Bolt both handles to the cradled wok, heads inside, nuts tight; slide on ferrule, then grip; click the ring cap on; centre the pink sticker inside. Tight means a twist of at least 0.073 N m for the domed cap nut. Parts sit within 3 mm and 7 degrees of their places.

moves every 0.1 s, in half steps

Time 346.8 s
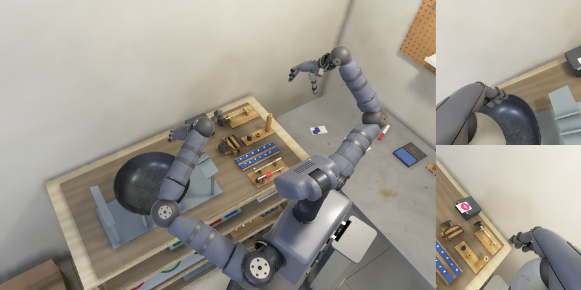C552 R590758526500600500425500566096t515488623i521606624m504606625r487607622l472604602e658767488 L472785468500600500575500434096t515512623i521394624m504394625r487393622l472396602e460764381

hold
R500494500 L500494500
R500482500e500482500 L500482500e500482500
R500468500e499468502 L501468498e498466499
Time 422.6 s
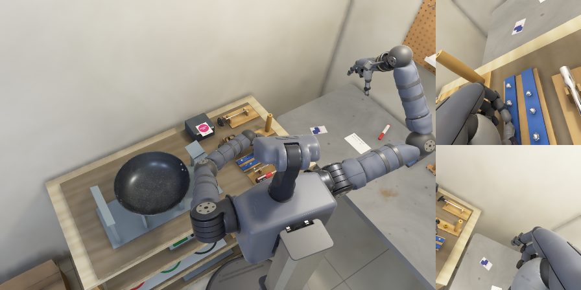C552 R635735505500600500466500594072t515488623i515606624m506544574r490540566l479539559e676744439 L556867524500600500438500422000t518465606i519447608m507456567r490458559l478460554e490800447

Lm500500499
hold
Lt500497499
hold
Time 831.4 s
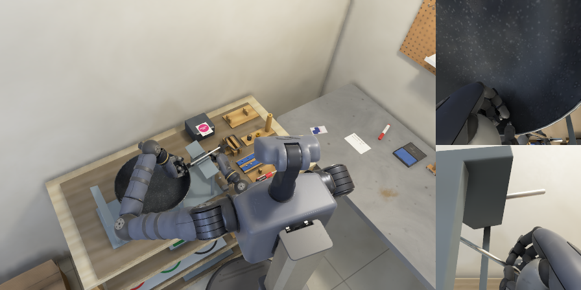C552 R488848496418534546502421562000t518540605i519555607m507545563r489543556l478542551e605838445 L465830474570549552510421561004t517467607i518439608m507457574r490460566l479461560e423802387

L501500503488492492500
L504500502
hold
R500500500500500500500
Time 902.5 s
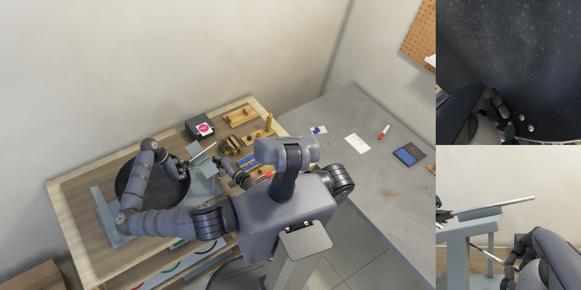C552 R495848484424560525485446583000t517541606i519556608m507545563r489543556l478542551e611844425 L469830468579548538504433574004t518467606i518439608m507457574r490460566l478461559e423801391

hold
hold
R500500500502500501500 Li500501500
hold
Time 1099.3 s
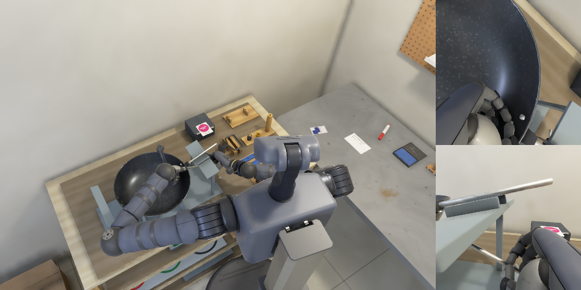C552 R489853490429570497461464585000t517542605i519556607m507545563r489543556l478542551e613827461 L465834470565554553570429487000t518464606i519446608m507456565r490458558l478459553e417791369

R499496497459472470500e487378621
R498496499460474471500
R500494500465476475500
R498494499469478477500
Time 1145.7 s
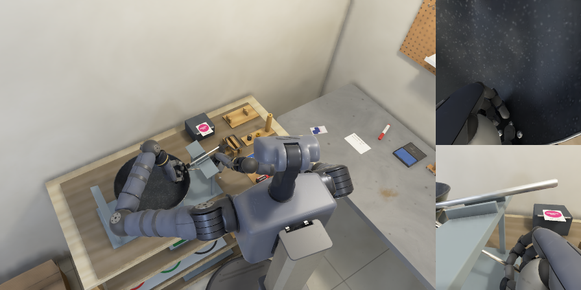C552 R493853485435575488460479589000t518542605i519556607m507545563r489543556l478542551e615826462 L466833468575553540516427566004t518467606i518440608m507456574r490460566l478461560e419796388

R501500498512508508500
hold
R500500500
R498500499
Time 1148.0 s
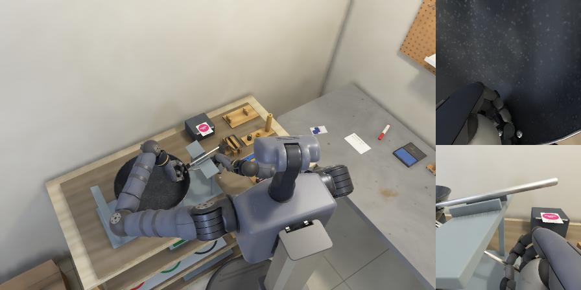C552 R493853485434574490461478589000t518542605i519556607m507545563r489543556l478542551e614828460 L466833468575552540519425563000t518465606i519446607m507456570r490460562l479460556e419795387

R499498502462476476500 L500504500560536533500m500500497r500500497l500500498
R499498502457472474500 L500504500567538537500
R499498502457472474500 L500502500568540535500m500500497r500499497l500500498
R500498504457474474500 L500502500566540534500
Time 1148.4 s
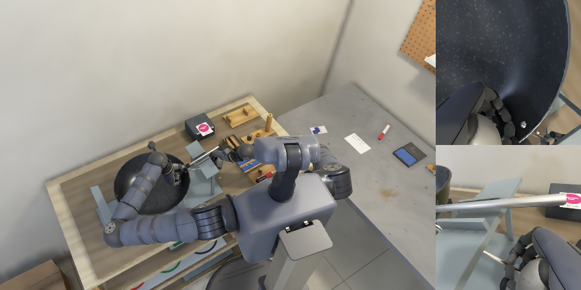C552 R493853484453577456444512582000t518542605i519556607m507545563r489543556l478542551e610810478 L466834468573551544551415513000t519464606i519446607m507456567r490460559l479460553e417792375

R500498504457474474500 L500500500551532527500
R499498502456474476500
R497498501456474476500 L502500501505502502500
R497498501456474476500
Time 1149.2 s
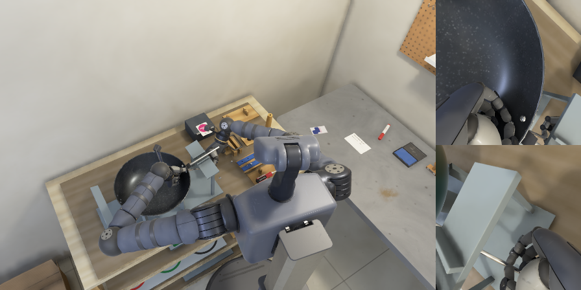C552 R494852483503541409437572531000t517542605i519556607m507545563r489543556l478542551e578799482 L466834468574550545562422486000t518464606i519446607m507455564r490457558l478459552e416789368

R499498497495498498500
hold
hold
L503500499
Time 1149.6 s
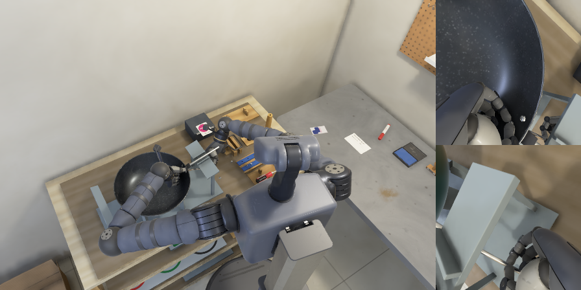C552 R495851483504539408438573528000t517542605i519556607m507545563r489543556l478542551e576799481 L466834468573550545562422486000t518464606i519446608m507455564r490457558l478459552e416789368

hold
Lt499497498m500500501r500501501l500500501
L502500501
R497500497504502502500
R497500497511506505500
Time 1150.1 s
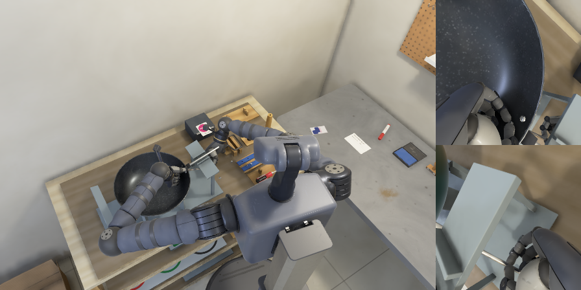C552 R494851483503541409437572530000t517542605i519556607m507545563r489543556l478542551e577799481 L466834468573550545562422487000t518464606i519446607m507455565r490458559l478459553e416789368

R497498497516510509500
R499498497518514513500 L504500500
R500498496520514514500 Lt499496498i501504498m500500499r499499499l500500499
R498498495521514512500
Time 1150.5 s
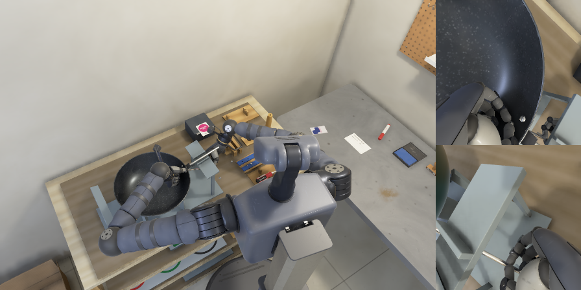C552 R494852483492553415435561545000t517542605i519556607m507545563r489543556l478542551e587801483 L466834468573550546562422487000t517464606i519446607m507455565r490458558l478459553e416789368

R497498497514510508500 Lm500500498r500499498l500499498
R497498497497500501500
R497498497485492493500
R495498498483488490500
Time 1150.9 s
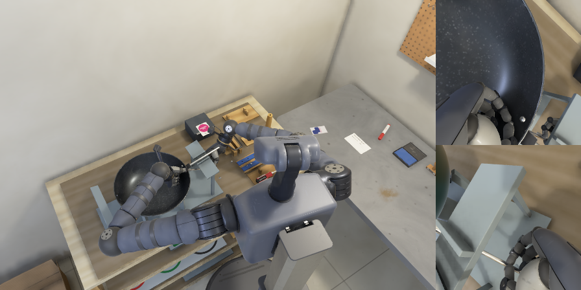C552 R494852483494550414435564542000t517542605i519556607m507545563r489543556l478542551e588801483 L466834468573550546562422487000t517464606i519446607m507455563r490457557l478458551e416789368

R495498498481488489500
R496498498481490489500
R496498498484492491500
hold
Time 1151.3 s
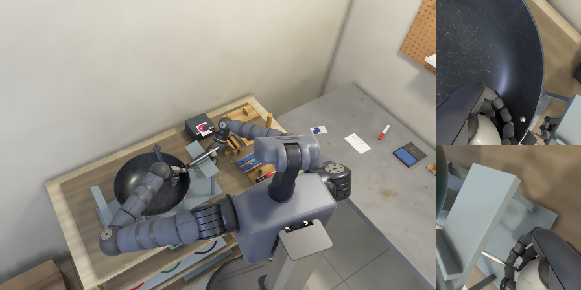C552 R494851483504539408438573529000t517542605i519556607m507545563r489543556l478542551e577799481 L466834468573550546562422487000t517464606i519446607m507455563r490457557l478458551e416789368

R497498497498498499500
hold
hold
R500500500 Lt500497499i500503499
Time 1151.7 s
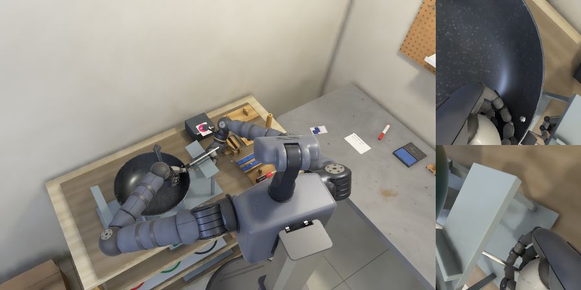C552 R494851483504539408438573528000t517542605i519556607m507545563r489543556l478542551e576799481 L466834468573550546562422487000t517464606i519446607m507455563r490457557l478458551e416789368

R502502501 L504500502497498497500t500499500i500501500
L502500501475486487500t500501500i500499500
R503502499504502502500 L501498498456474476500t500503500i500497500
R504502502517512510500 L501496498451470473500t501504500i500496500
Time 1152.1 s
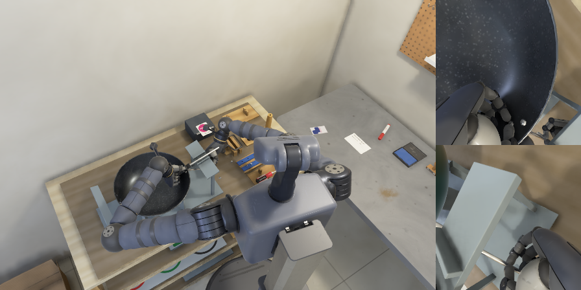C552 R494852483502542409437571531000t517542605i519556607m507545563r489543556l478542551e577800481 L466834468574551544552415512001t517466606i519444607m507455563r490457557l478458551e416791373

R504502502531520518500e593508518 L500496500453474477500
R505498498538524522500 L503496499457476478500t500501500i499496500m500501502r500501502l500501501
R503498497542528523500 L503498499457474478500t500499500m500501506l501502503
R502498496545530527500e586498504 L500498500456474476500r500502506l501502506
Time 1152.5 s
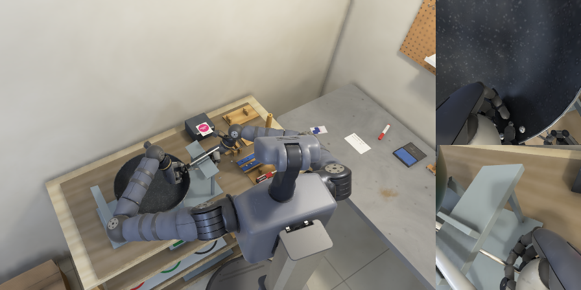C552 R494853484478565427436546561000t517542605i519556607m507545563r489543556l478542551e596801484 L466833467574553542531418548004t517467606i518440607m507457567r490458558l478460553e418795382

R502500496545528527500 L498498499454474475500m499500506r500501504
R501498494543526526500 L500498500464480482500m499500505
R501498494540524527500 Lm500500505r500500502l500500502
R501498494540524527500e540572450 Lm500500502
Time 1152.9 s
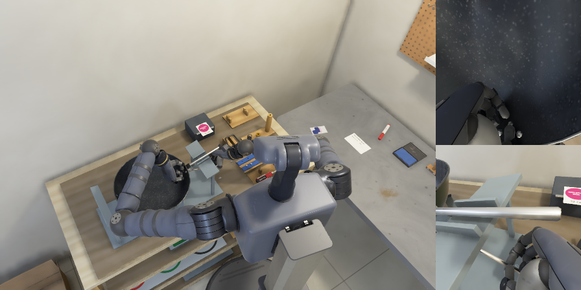C552 R493853484452577457444511582000t517542605i519556607m507545563r489543556l478542551e610804482 L466833468575553540516427567004t517467606i518439607m506457573r490459563l478461558e420796388

R500498496541526525500e530600424 L499500497500500500500m500500502r500500502l500500502
R501500498543528526500 Lr500500502
R500502500545530527500
R500502500545530527500
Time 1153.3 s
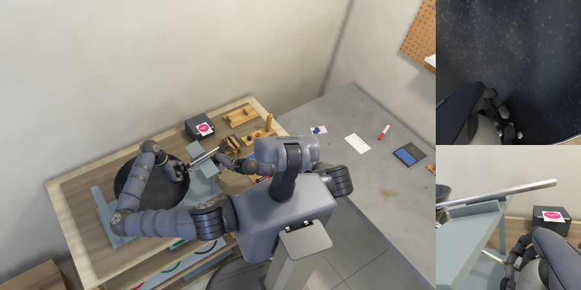C552 R493853485432573493463474589000t517542605i519556607m507545563r489543556l478542551e615825463 L466833467575553539516427567004t517467606i518439607m506457574r490459565l478461559e420796388

R500502500540526523500 Lr500501501
R502502501537524521500e486560395
R501504503535524520500
R500504500533522519500
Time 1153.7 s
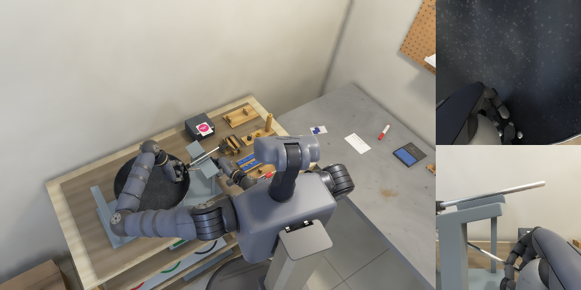C552 R493852486423559524484446583000t517542605i519556607m507545563r489543556l478542551e613839440 L466833467575553539516427567004t517467606i518439607m506457574r490460566l478461559e420796388

R499502497521512512500 L502502501
R497500497e487512466 L504502502
R499498502502502501500
hold
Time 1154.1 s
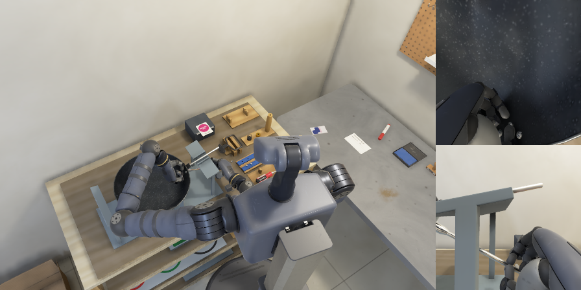C552 R492852486422555530489441580000t517542605i519556607m507545563r489543556l478542551e610843429 L466833468575553539516427567004t517467606i518440607m506457574r490460566l478461559e420797388

R500498500
hold
L502500501
hold
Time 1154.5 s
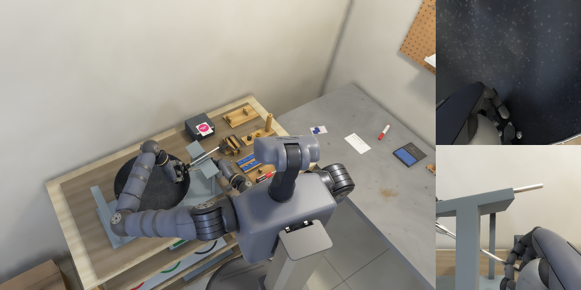C552 R492852486422555531490441580000t517542605i519556607m507545563r489543556l478542551e609843429 L466833468575553540516427567004t517467606i518439607m506457574r490460566l478461559e420797388

L502500501
hold
Li500500501
L502500501
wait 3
L502500501499500502500
hold
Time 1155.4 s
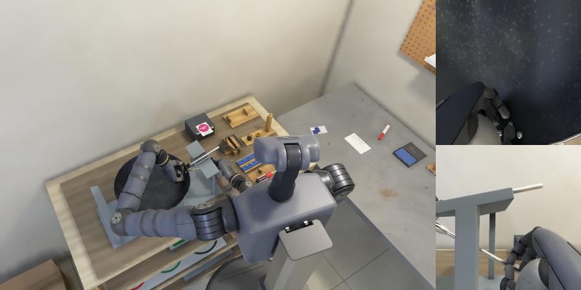C552 R492852486422555531490441580000t517542605i519556607m507545563r489543556l478542551e609843429 L466833468575554539517428567003t518467606i518440608m506457574r490460566l478461559e420797388

hold
Lt500496500i500504500
Lt500495500i500505500
Lt500498500i501505500
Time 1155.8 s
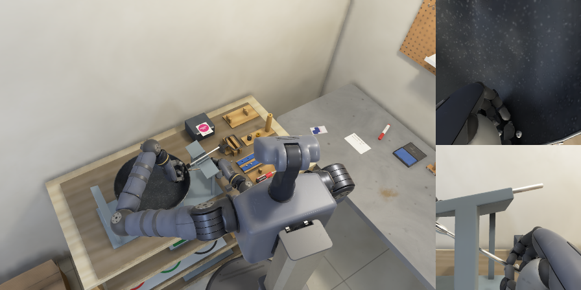C552 R492852486422555531490441580000t517542605i519556607m507545563r489543556l478542551e609843429 L466833468575553539517427567000t517465606i518443608m506457574r490460566l478461559e420796389

L503502499t500502500i500505500
Li500505500
Lt500500499i500501499m500499500
L502500501t501496498i501502498m500500497r500499498l501500498
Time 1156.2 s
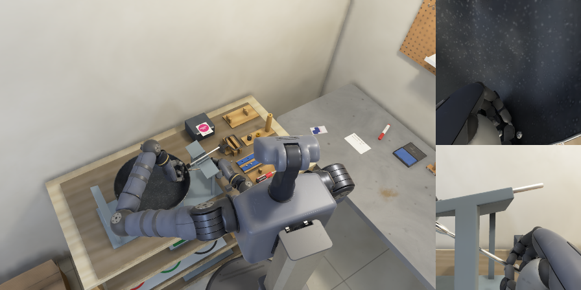C552 R492852486422555531490441580000t517542605i519556607m507545563r489543556l478542551e609843429 L467833468575553539517428567000t517466606i519446608m506457574r490460566l478461559e420797389

Lt501495498r500500497
Lt501495498i501504498m500500497l501500497
Lm500500497r500500497
Lm500500497r500500497l501500498
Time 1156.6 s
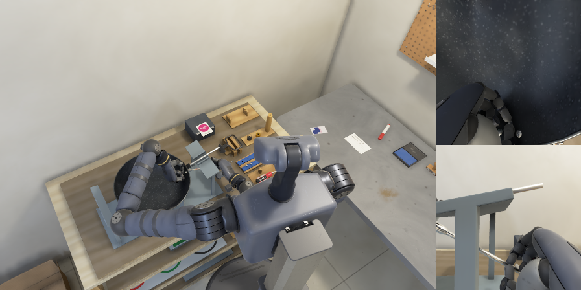C552 R492852486422555531490441580000t517542605i519556607m507545563r489543556l478542551e609843429 L467833468575553539517428567000t518465606i519446608m506457570r490460562l479461556e420797389

Lm500500497r500500497l500500498
hold
Lm500500497r500500497l500500498
hold
R500498500498498499500 L500502500504504502500m500500497r500499498l500499498
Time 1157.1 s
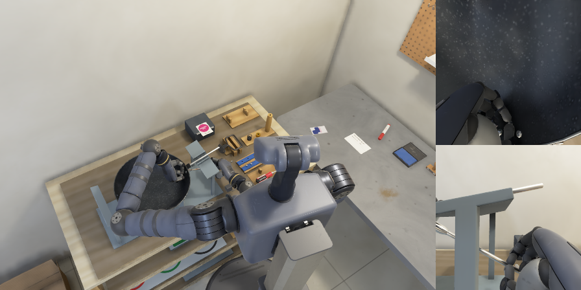C552 R492852486422555531490441580000t517542605i519556607m507545563r489543556l478542551e609843429 L467833468575554539517428567000t518465606i519446608m506457566r491460559l479460553e420797389

R499498502486492492500 L500502500523514513500
R497496501474484484500e522468587 L500502500544526524500
R498498499467478481500 L500504500557532530500m500499498r499499499l500499499
R498498499463476479500 L500504500562536532500
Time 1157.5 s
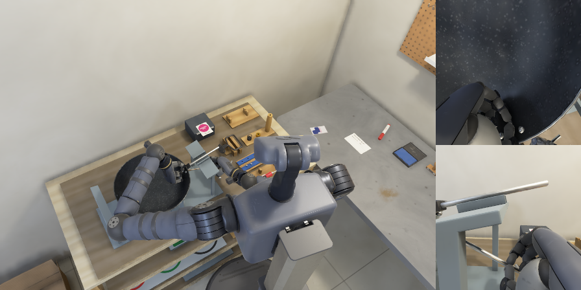C552 R492852485426566513476456586000t517542605i519556607m507545563r489543556l478542551e613837444 L466833468573553542538417540000t518465606i519446608m506456564r490459558l479459552e418794382

R498498499462476478500e511432617 L500502500565540536500e487472437
R500498500461476476500 L502502501567540537500m500499500r500499499l500499499
R499498502461476476500 L502502501549530527500
R499498502460474477500 L503500499522514510500
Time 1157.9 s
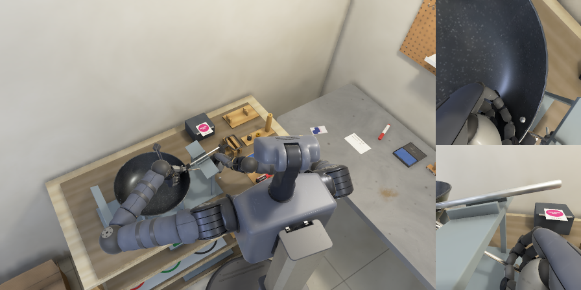C552 R492853484439577481456487589000t517542605i519556607m507545563r489543556l478542551e614822467 L466834468572552546562422490000t519465606i519446608m506455563r490458556l478458551e416789369

R499498502460476477500 L502500501505504502500
R499498502460476477500
R499498502461476476500
R499496502461476476500 L502500501
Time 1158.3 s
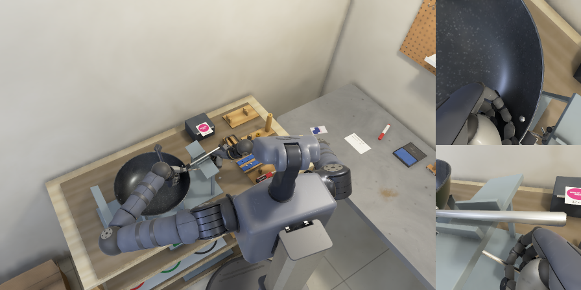C552 R493853484458575449441520578000t517542605i519556607m507545563r489543556l478542551e608806481 L466834468573552546563423487000t518465606i519446608m506455563r490458556l478458551e416789369

R499498502460476477500
R497500501460476477500
R497498501460476477500
R498498499462476478500
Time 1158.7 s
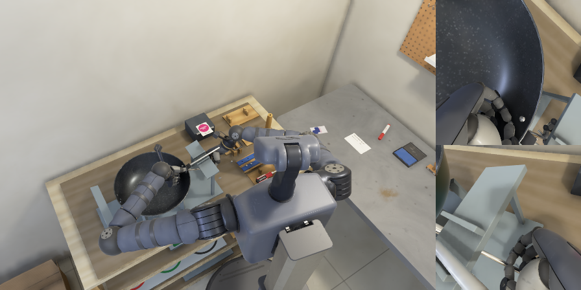C552 R494852483482561423435551556000t517542605i519556607m507545563r489543556l478542551e596801484 L466834468572552546563423487000t518465606i519446608m506455563r490458556l478458551e416789369

R498498499462476478500
R498500499462476476500
R496498498472484483500
R497498497486494492500
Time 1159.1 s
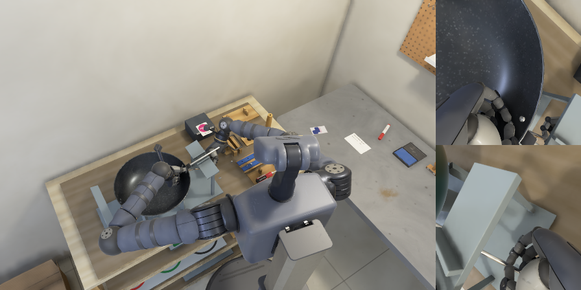C552 R494851483503541409437572530000t517542605i519556607m507545563r489543556l478542551e577799482 L466834468572552546563423487000t518465606i519446608m506455563r490458556l478458551e416789369

R499498497496498498500
hold
R499500497 Lt499496499r500499500
R499502497 Lt500498499i500502499
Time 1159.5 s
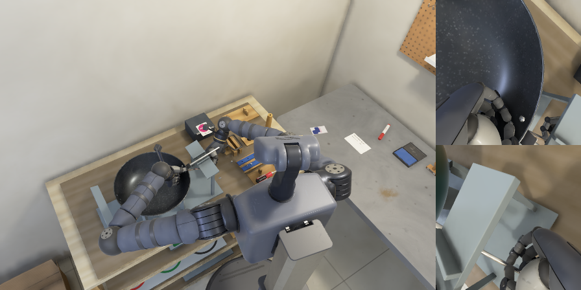C552 R495851483505539408438573528000t517542605i519556607m507545563r489543556l478542551e576798481 L466834468572552546563423487000t518465606i519446608m506455563r490458556l478458551e416789369

R501502498 Lt500501500i500499500r500501500
R503502499 Lt500502500i500498500r500501500
L500500500t500503500i500497500
R502502501 Lt500504500i499496500
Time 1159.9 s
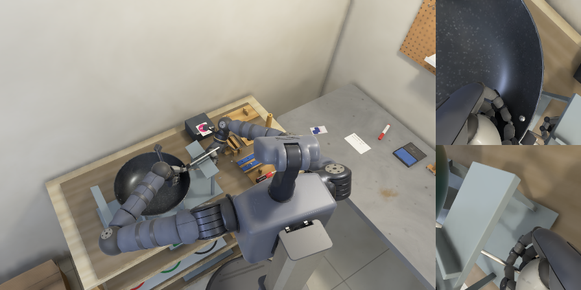C552 R495851483504539408437573528000t517542605i519556607m507545563r489543556l478542551e576799481 L466834468573551546563423487002t518466605i519444607m506455563r490458556l478458551e416789369

L498500499
L498498499t500501500
L498498499t500498500i500499500
Li500498500m500501505r500500503l500502503
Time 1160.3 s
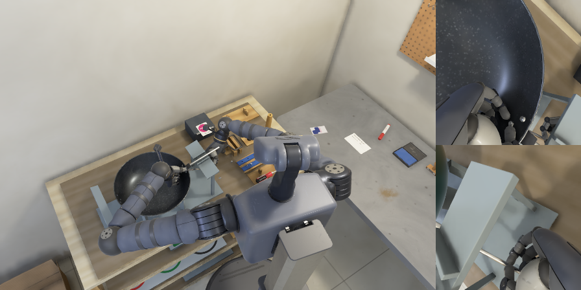C552 R495852483504539408438573528000t517542605i519556607m507545563r489543556l478542551e576799481 L466833468573552546563423487005t518468605i518441607m506455563r490458556l478458551e416788368

Lt500498501m500500506r500501504l500501503
Lm500500506r500501508l501502506
Lm500500506l500501504
Lm500501505l500500503
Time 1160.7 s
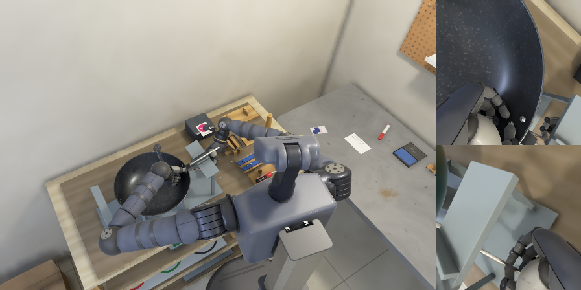C552 R495852483504539408438573528000t517542605i519556607m507545563r489543556l478542551e576799481 L466833468573552546563423487004t518467606i518439608m506455570r490460564l478460556e416788368

Lr500500502l500500502
hold
L499500497m500500501
Ll501500501
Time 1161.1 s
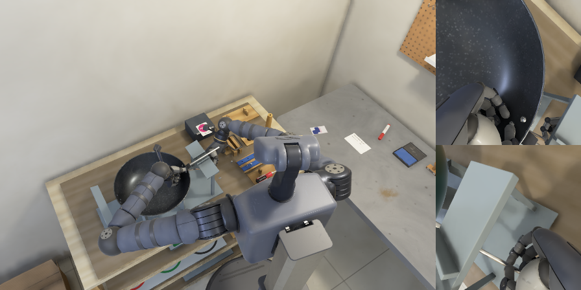C552 R495852483504539408438573528000t517542605i519556607m507545563r489543556l478542551e576799481 L465834468572552546563423487003t518466606i518439608m506456574r490460566l478460558e416788368

hold
hold
R502500501517510510500 L500498500484490491500l500501501
R503498499533520519500 L503498499469480482500
R505498498538526522500e602504517 L504496500463478481500
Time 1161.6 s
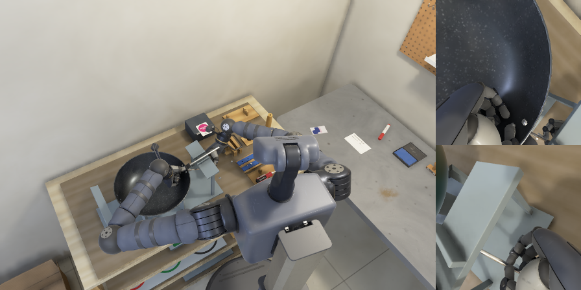C552 R494852483495550414435564541000t517542605i519556607m507545563r489543556l478542551e586800483 L465833468573552545558418500003t518466606i518439608m506456574r490460566l479461560e416790371

R503498497539526524500 L504498500461478480500
R501496498543526526500 L500500500459476479500
R500498496545528527500e571492503 L500500500458476477500
R501498494543528526500 L500498500458476477500
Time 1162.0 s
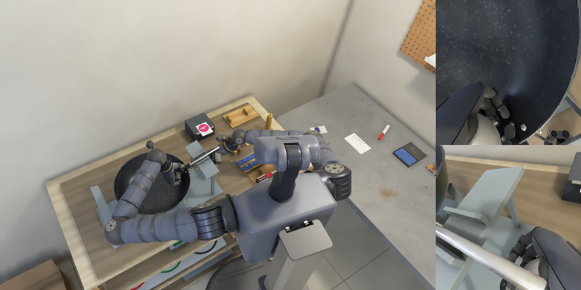C552 R494853484468571438438534571000t517542605i519556607m507545563r489543556l478542551e604799485 L466833467573553542541416535003t518466606i518439608m506456574r490460566l479461560e417793380

R501498494539524524500 L502498501459476479500
R501498494539524524500e538568456 L502498501461478480500
R499500497539524524500e534598430 L502500501464480482500
R500500500541526525500 L500500500477486487500
